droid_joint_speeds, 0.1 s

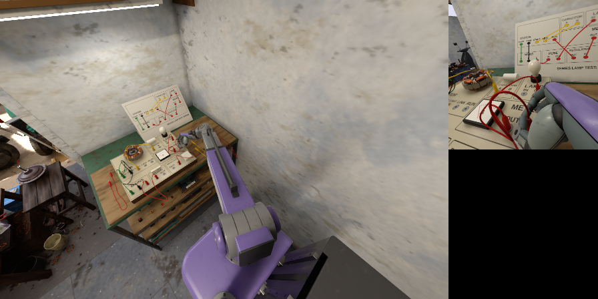R joints 25 77 138 60 -66 -30, 705 -96 931, 0 74 -67, 100 0 0, 0, tips 21 42 102, 20 50 100, 7 33 70, -8 28 65, -17 31 57. Torso joints 697. Base. Head -42 50. Camera 12 120 1673, 48 -44 -76, -67 -74 0

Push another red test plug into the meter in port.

[0.00, -0.02, 0.003, 0.01, 0.01, -0.02, 1.00, 0.000, 0.000, 0.000, 0.000, 0.000, 0.000, 0.000, 0.000, 0.000, 0.000, 0.000, 0.000, 0.000, 0.000, 0.000, -0.001, 0.000, 0.000, 0.00, 0.00, 0.00]
